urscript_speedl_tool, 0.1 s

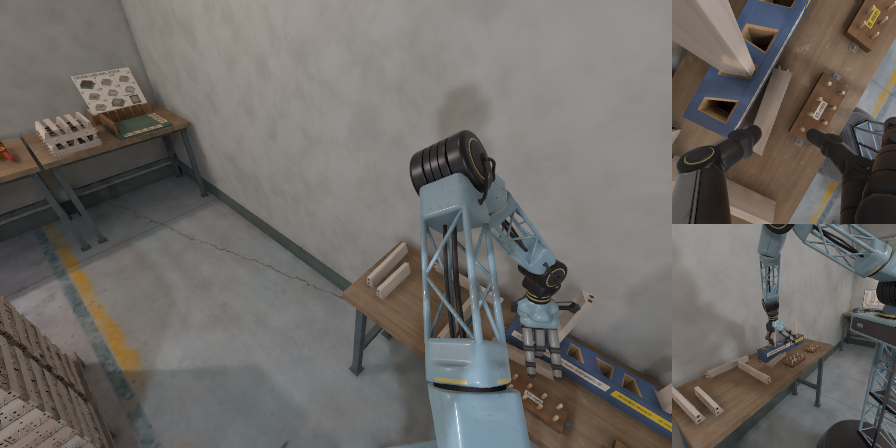R 601 872 497, 21 96 -18, -27 -12 -96, 60, tips 0 -43 176, 30 125 157, 0 41 178, -30 124 157. Base. Camera 1021, 0 64 77, 100 0 0

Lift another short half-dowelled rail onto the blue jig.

speedl(in_tool([-0.216, -0.127, 0.050, -0.08, 0.15, 0.76]), a=5)
rq_move(155)
set_thumb([0.000, 0.000, 0.000])
set_index([0.000, 0.000, 0.000])
set_middle([0.000, 0.000, 0.000])
set_ring([0.000, 0.000, 0.000])
set_base([0.000, 0.000, 0.00])
